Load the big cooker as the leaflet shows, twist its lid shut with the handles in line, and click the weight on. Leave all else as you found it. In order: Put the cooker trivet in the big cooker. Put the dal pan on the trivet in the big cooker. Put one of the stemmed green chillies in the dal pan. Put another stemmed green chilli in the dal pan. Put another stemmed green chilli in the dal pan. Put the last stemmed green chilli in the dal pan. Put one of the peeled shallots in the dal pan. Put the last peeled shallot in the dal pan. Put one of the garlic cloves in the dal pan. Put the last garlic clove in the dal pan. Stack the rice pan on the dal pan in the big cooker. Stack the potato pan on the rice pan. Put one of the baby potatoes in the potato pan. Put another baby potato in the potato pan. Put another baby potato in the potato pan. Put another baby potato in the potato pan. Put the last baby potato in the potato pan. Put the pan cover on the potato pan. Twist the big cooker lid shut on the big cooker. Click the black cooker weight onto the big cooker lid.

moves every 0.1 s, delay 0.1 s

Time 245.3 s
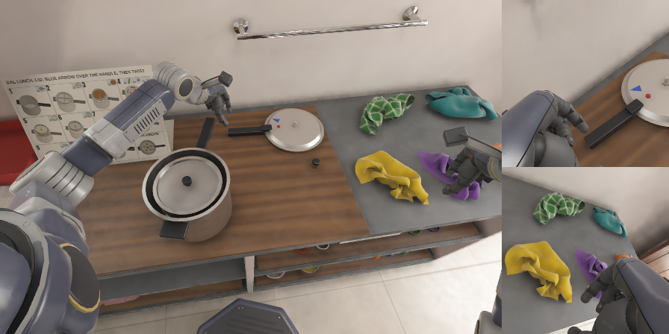C555 R606609319500600500553500585019t515523624i515571626m506544574r490540566l478539559e600615245 L485629392533594496489499401027t515482624i515425625m506457574r490460566l479461560e412593307 E512554

L532529527501492493500e535507515
L531530527501492493500e537506514
L529528525501492493500e537504513
L526525523501493493500e537501511
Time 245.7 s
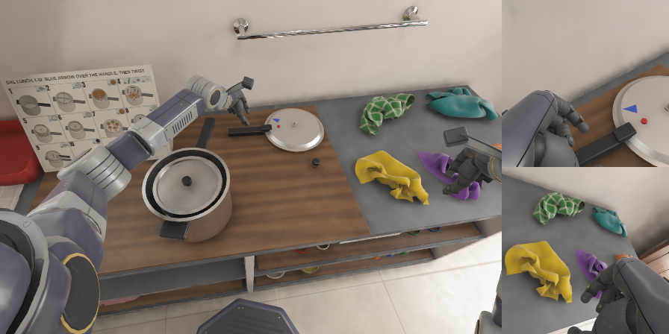C555 R606609319500600500553500585019t515523624i515571626m506544574r490540566l478539559e600615245 L499642404543590499500499400027t515482624i515425625m506457574r490460566l479461560e427596314 E512554

L520520518501494495500
L514514513502496497500
L507507507502497498500
hold
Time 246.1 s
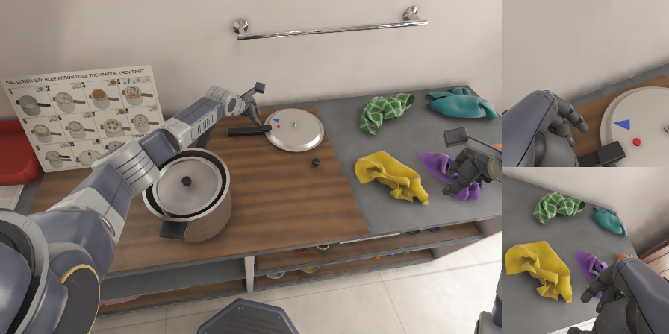C555 R606609319500600500553500585019t515523624i515571626m506544574r490540566l478539559e600615245 L508650411548587503507500400027t515482624i515425625m506457574r490460566l479461560e440596318 E512554

hold
L499499499500500500500
hold
hold
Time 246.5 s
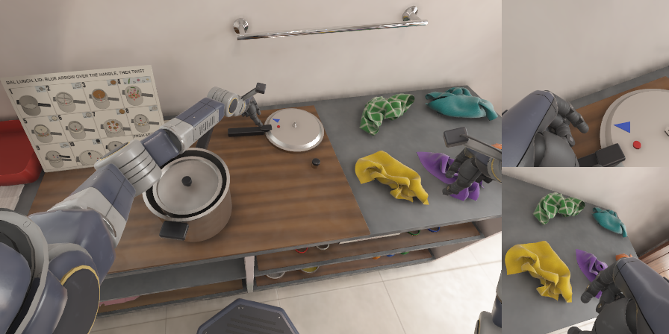C555 R606609319500600500553500585019t515523624i515571626m506544574r490540566l478539559e600615245 L508651412549587504508500400027t515482624i515425625m506457574r490460566l479461560e442596318 E512554

hold
hold
L498498499
hold
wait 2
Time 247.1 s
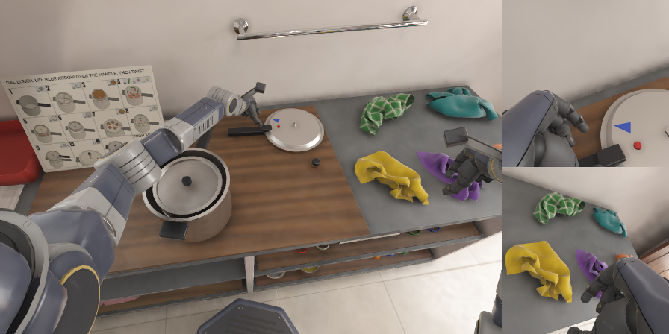C555 R606609319500600500553500585019t515523624i515571626m506544574r490540566l478539559e600615245 L508650412549587504508500400027t515482624i515425625m506457574r490460566l479461560e442596318 E512554

L499507498
L499515498
L500521498
L500524498
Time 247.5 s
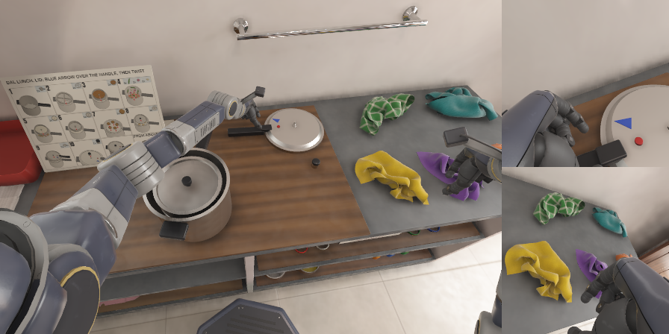C555 R606609319500600500553500585019t515523624i515571626m506544574r490540566l478539559e600615245 L507655412549587504508500400027t515482624i515425625m506457574r490460566l479461560e443597317 E512554

L500521498
L499516499
L499512499
L499509498
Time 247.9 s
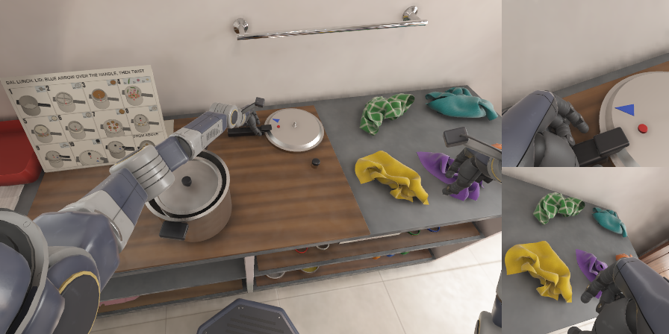C555 R606609319500600500553500585019t515523624i515571626m506544574r490540566l478539559e600615245 L508664412549587504508500400027t515482624i515425625m506457574r490460566l479461560e447599317 E512554

L499504498
hold
hold
Lt501495500i500504500
Lt501494500i500505500
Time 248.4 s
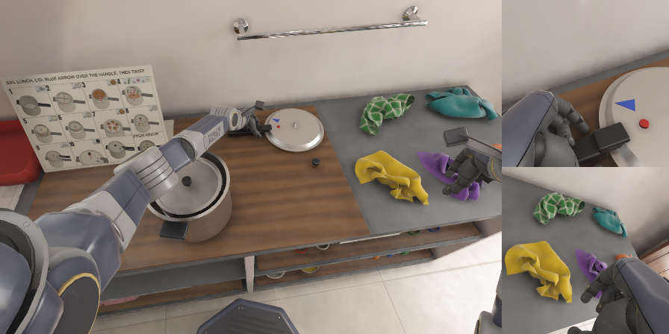C555 R606609319500600500553500585019t515523624i515571626m506544574r490540566l478539559e600615245 L508666412549587504508500400027t515482624i515425625m506457574r490460566l479461560e449599316 E512554

hold
Lt500496500i500505500
Lt500496500i500505500
Lt500501500i500505500
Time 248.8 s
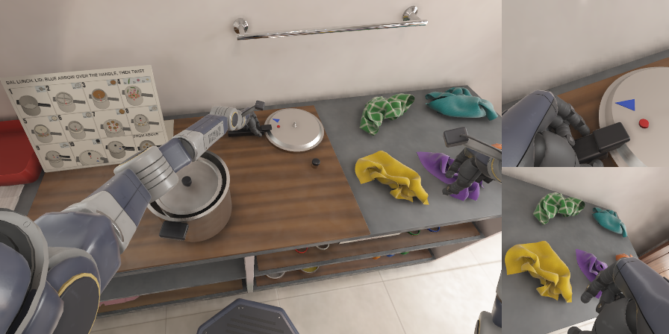C555 R606609319500600500553500585019t515523624i515571626m506544574r490540566l478539559e600615245 L508666412549587504508500400018t515477624i515430625m506457574r490460566l479461560e449599316 E512554

Li500505500
Li500505500
Lt501485497i502513496m500500499r500500499l500500499
Lt502470491i504526490m500500497r500500497l500500497
L499498498t504460484i506535482l501500497
